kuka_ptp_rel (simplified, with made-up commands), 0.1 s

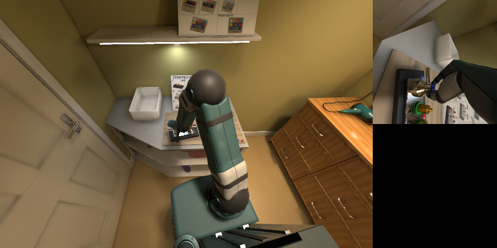R joints -14 32 129 -25 -37, 543 116 109, 29 -30 -91, 73 69 0, 6, tips 15 31 124, 15 61 125, 7 43 72. Torso joints 655. Base. Head -12 52. Camera 14 157 821, 61 -13 -78, -21 -98 0

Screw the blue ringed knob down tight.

PTP_REL {A1 0.18, A2 -0.11, A3 -0.46, A4 1.44, A5 2.95}
GRIP(0.0)
